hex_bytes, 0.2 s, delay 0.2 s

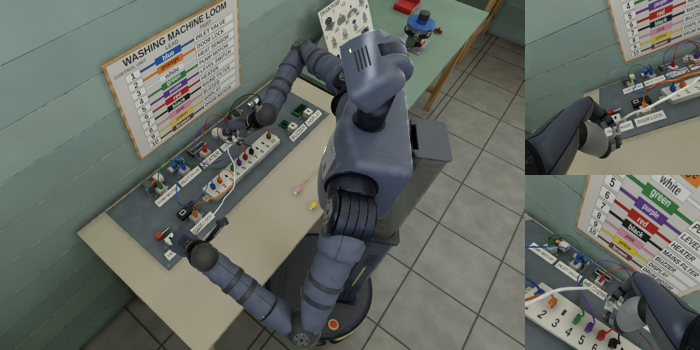R -81 1033 892, -11 99 -6, -81 -6 58, 5, tips 15 33 124, 15 61 126, 7 45 62, -10 43 56, -22 42 51. L -192 1036 488, 7 95 31, 85 11 -52, 6, tips 15 -32 125, 16 -60 126, 7 -45 63, -10 -43 56, -22 -42 51. Base. Camera 1194, 2 81 58, 100 -3 0

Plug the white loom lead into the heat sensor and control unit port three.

8197E3802800814810FFF8008008008008008008008008008008008008008008007EB7CF7FF7F381F808FFF800800800800800800800800800800800800800800800800800800
